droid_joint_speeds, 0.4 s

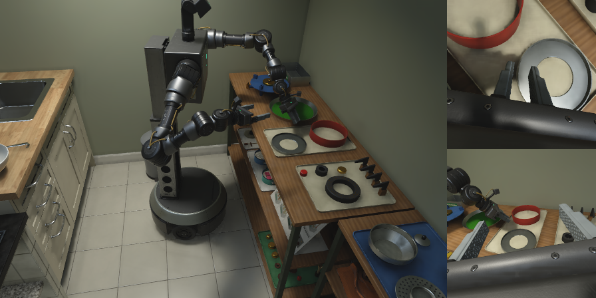R joints -29 52 50 142 -39 3 -108, 414 -365 327, 83 56 -7, 56 -82 14, 110. L joints 95 -1 -120 79 -32 -18 -48, 654 -83 108, 52 -38 -77, -60 -80 -1, 24. Torso joints 756. Base. Camera 296 -1593 1061, -2 79 -62, 100 5 2

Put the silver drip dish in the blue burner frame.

[0.00, 0.00, -0.01, -0.01, 0.00, 0.00, -0.01, 0.00, -0.08, -0.05, -0.03, -0.15, 0.07, 0.05, -0.09, 0.78, 0.002, 0.000, 0.000, 0.000]
